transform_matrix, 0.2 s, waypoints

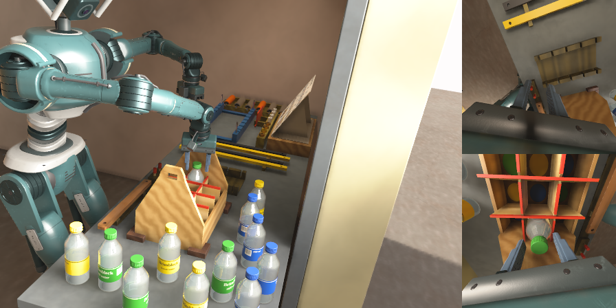R 452 93 920, -3 17 -99, -97 -25 -1, 56. L 322 360 1006, 0 0 -100, 86 -51 0, 32. Base. Camera 801 -1150 1539, -17 90 -40, 96 24 12
right matrix: 0.247 -0.968 -0.035 0.452 -0.954 -0.250 0.167 0.093 -0.170 -0.008 -0.985 0.920; gripper: 0.056
left matrix: 0.506 0.863 -0.002 0.322 0.863 -0.506 0.003 0.360 0.002 -0.004 -1.000 1.006; gripper: 0.032
base: 0.000 0.000 0.000

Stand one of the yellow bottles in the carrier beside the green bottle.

right matrix: 0.247 -0.968 -0.033 0.453 -0.954 -0.249 0.167 0.092 -0.170 -0.010 -0.985 0.932
